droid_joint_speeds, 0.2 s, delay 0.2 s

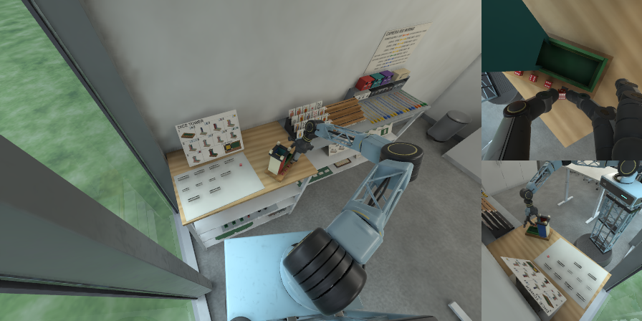R joints 58 91 64 79 110 -63 -141, 751 -232 81, -4 25 -97, 90 -42 -14, 12, tips 0 -18 176, 30 104 172, 0 17 178, -30 100 174. Torso joints 754. Camera 14 196 1078, 60 -6 -80, -10 -100 0

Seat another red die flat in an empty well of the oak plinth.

[-0.02, -0.11, -0.16, 0.18, -0.22, 0.26, 0.73, 1.00, 0.000, 0.000, 0.000, 0.000, 0.000, 0.000, 0.000, 0.000, 0.000, 0.000, 0.000, 0.000, 0.000]
